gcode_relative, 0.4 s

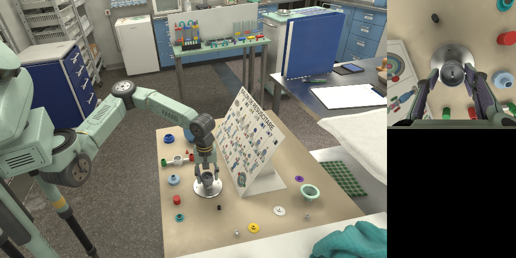R 679 -54 59, 1 0 -100, -91 42 -1, 56. Base. Camera 407 -685 767, 29 77 -57, 91 -41 -10

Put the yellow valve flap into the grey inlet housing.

G91 G1 X0.0 Y0.0 Z0.0 A0.0 B0.0 C0.0 S80.5
